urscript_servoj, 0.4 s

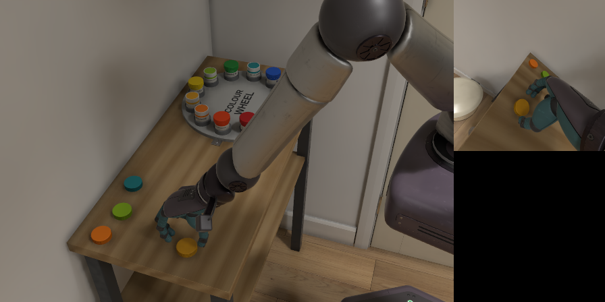R joints -59 52 -23 108 15 -9 19, 474 308 39, 0 0 -100, 97 26 0, 53, tips 15 13 124, 23 80 126, 7 81 125, -10 40 66, -22 39 60. Torso joints 702. Base. Camera 11 785 848, 44 -60 -66, -83 -56 -4
servoj([-1.0312, 0.9025, -0.3967, 1.8772, 0.2581, -0.1556, 0.3374])
rq_move(115)
set_thumb([0.015, 0.013, 0.124])
set_index([0.023, 0.080, 0.126])
set_middle([0.007, 0.081, 0.125])
set_ring([-0.010, 0.040, 0.066])
set_little([-0.022, 0.039, 0.060])
set_torso([0.702])
set_base([0.000, 0.000, 0.0000])

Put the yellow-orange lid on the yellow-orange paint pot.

servoj([-1.0278, 0.9739, -0.3900, 1.8576, 0.2063, -0.2007, 0.4154])
rq_move(151)
set_thumb([0.015, 0.021, 0.124])
set_index([0.023, 0.074, 0.126])
set_middle([0.007, 0.074, 0.125])
set_little([-0.021, 0.039, 0.060])
set_base([0.000, 0.000, -0.0001])
